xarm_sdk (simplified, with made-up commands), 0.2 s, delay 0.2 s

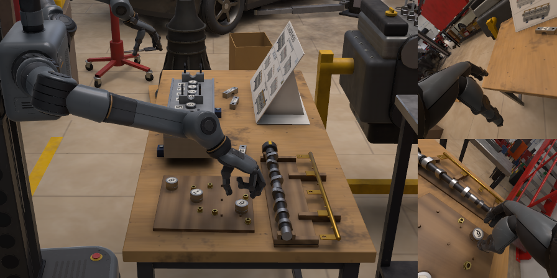R 622 -469 77, -1 0 -100, 99 -11 -1, 44, tips 17 16 123, 26 77 125, 6 77 125, -13 40 67. L 379 538 145, -1 0 -100, -83 -56 0, 96, tips 17 13 122, 29 -106 123, 6 -107 125, -18 -107 121. Base. Camera 416 -1727 865, 9 89 -45, 100 -9 0
right.set_servo_cartesian([621.7, -469.4, 77.0, -179.3, 0.1, 83.9])
right.set_gripper_position(393)
right.move_thumb(17.0, 16.1, 123.3)
right.move_index(26.3, 76.9, 124.7)
right.move_middle(5.6, 77.1, 124.6)
right.move_ring(-13.1, 40.3, 66.5)
left.set_servo_cartesian([378.8, 538.3, 144.6, 179.7, 0.4, -56.0])
left.set_gripper_position(850)
left.move_thumb(16.9, 12.7, 122.0)
left.move_index(29.1, -106.0, 123.5)
left.move_middle(5.6, -106.9, 124.6)
left.move_ring(-18.0, -107.0, 121.0)
base.move(0.0, 0.0, 0.0)

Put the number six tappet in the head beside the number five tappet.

right.set_servo_cartesian([624.4, -467.3, 70.7, -179.4, 0.2, 83.9])
right.set_gripper_position(394)
right.move_thumb(17.0, 16.3, 123.3)
right.move_index(26.7, 77.3, 124.2)
right.move_middle(5.6, 77.4, 124.1)
right.move_ring(-13.3, 40.2, 65.8)
left.set_servo_cartesian([378.6, 538.8, 144.3, 179.7, 0.3, -56.0])
